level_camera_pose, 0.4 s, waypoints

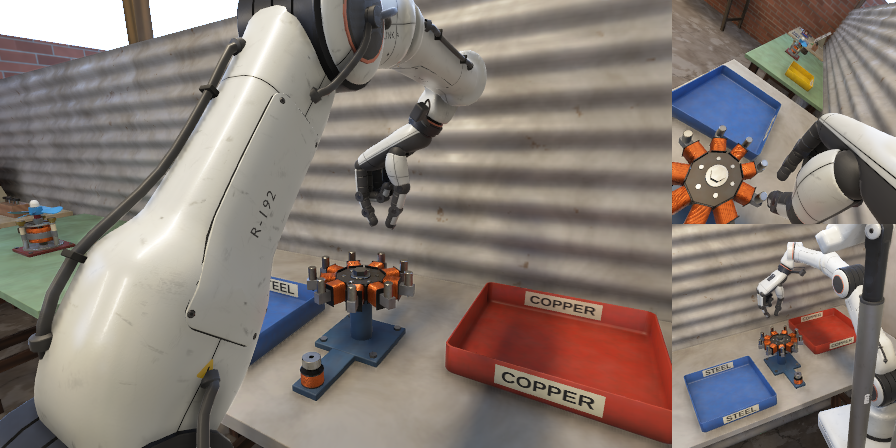R 89 178 750, 0 100 0, -81 0 59, 7, tips 22 46 177, 22 86 178, 9 62 106, -14 57 94, -31 55 85. Base. Camera 414, -1 24 97, 100 3 0
R522544437500600500419500559007t500500500i500500500m500500500r500500500l500500500 B500500500

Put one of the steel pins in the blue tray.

R522546439500600500416500554007i500501500
